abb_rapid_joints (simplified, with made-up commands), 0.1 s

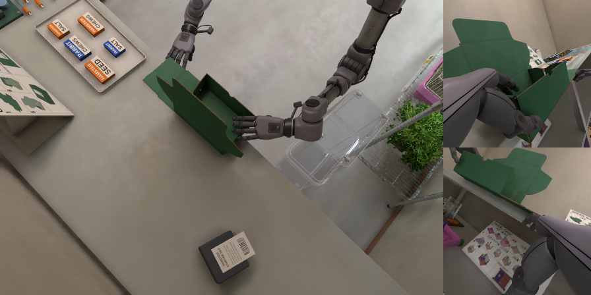R joints -19 14 101 89 -25 -74, 424 -205 754, 53 35 -77, 73 28 63, 96, tips 15 -38 107, 29 132 105, 5 133 106, -19 132 102, -45 125 82. L joints 3 14 107 71 -64 -37, 499 149 897, 15 -58 -80, -67 53 -52, 66, tips 36 -19 124, 25 -100 125, 5 -100 126, -16 -105 120, -41 -108 89. Torso joints 477. Base. Camera 975 252 1961, -31 -10 -95, -64 76 13
T_ROB_R: MoveAbsJ [-19.3,13.8,100.8,88.8,-24.7,-74.4], v10, fine, tool0;
T_ROB_R: g_MoveTo 96.0;
T_ROB_R: Set_thumb [14.8,-37.6,106.8];
T_ROB_R: Set_index [29.0,131.8,104.9];
T_ROB_R: Set_middle [5.0,132.8,105.8];
T_ROB_R: Set_ring [-18.9,132.3,102.0];
T_ROB_R: Set_little [-44.9,124.7,82.2];
T_ROB_L: MoveAbsJ [3.0,14.3,106.8,71.0,-63.6,-36.5], v10, fine, tool0;
T_ROB_L: g_MoveTo 65.9;
T_ROB_L: Set_thumb [35.5,-19.0,123.9];
T_ROB_L: Set_index [25.4,-100.0,125.3];
T_ROB_L: Set_middle [5.0,-99.7,125.7];
T_ROB_L: Set_ring [-16.1,-105.3,119.5];
T_ROB_L: Set_little [-41.2,-107.7,89.5];
Set_torso [477.1];
Set_base [0.0,0.0,0.0];

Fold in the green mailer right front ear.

T_ROB_R: MoveAbsJ [-19.5,13.9,100.9,88.8,-24.7,-74.4], v10, fine, tool0;
T_ROB_R: Set_thumb [14.8,-38.0,106.6];
T_ROB_R: Set_index [28.8,131.7,105.1];
T_ROB_R: Set_middle [5.0,132.3,106.1];
T_ROB_R: Set_ring [-19.2,132.3,101.9];
T_ROB_R: Set_little [-45.1,124.7,82.3];
T_ROB_L: MoveAbsJ [2.4,14.2,106.2,70.6,-63.5,-36.2], v60, fine, tool0;
T_ROB_L: g_MoveTo 66.0;
T_ROB_L: Set_thumb [35.4,-19.1,124.0];
T_ROB_L: Set_index [24.9,-100.0,125.3];
T_ROB_L: Set_middle [5.0,-99.2,125.7];
T_ROB_L: Set_ring [-15.1,-97.1,121.5];
T_ROB_L: Set_little [-41.1,-107.6,89.6];
Set_base [0.2,0.0,0.0];
